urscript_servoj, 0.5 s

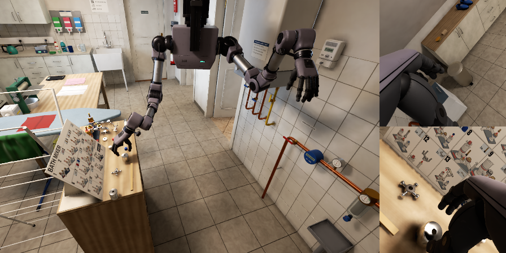R joints 10 8 79 -25 -71 65, 499 -415 75, 0 1 -100, 50 -87 -1, 55, tips 15 12 124, 24 82 125, 5 82 125, -11 40 66, -27 37 59. L joints 57 26 95 27 -115 2, 593 425 530, 0 0 -100, -100 0 0, 96, tips 15 12 123, 26 -105 124, 5 -106 125, -16 -106 122, -40 -102 103. Torso joints 765. Base. Camera 1309 -18 831, -83 0 -57, -1 100 3
servoj([0.1681, 0.1318, 1.3730, -0.4421, -1.2328, 1.1340]) # right
rq_move(109) # right
set_thumb([0.015, 0.012, 0.124]) # right
set_index([0.024, 0.082, 0.125]) # right
set_middle([0.005, 0.082, 0.125]) # right
set_ring([-0.011, 0.040, 0.066]) # right
set_little([-0.027, 0.037, 0.059]) # right
servoj([0.9948, 0.4610, 1.6595, 0.4778, -1.9998, 0.0436]) # left
rq_move(0) # left
set_thumb([0.015, 0.012, 0.123]) # left
set_index([0.026, -0.105, 0.124]) # left
set_middle([0.005, -0.106, 0.125]) # left
set_ring([-0.016, -0.106, 0.122]) # left
set_little([-0.040, -0.102, 0.103]) # left
set_torso([0.765])
set_base([0.000, 0.000, 0.0000])

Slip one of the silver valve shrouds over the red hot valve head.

servoj([0.1631, 0.1289, 1.3360, -0.4515, -1.1953, 1.1545]) # right
rq_move(108) # right
set_thumb([0.014, 0.011, 0.125]) # right
set_index([0.023, 0.081, 0.125]) # right
set_middle([0.005, 0.083, 0.125]) # right
set_ring([-0.012, 0.040, 0.066]) # right
set_little([-0.027, 0.038, 0.059]) # right
servoj([0.9937, 0.4618, 1.6611, 0.4783, -1.9994, 0.0441]) # left
set_base([-0.001, 0.000, 0.0002])
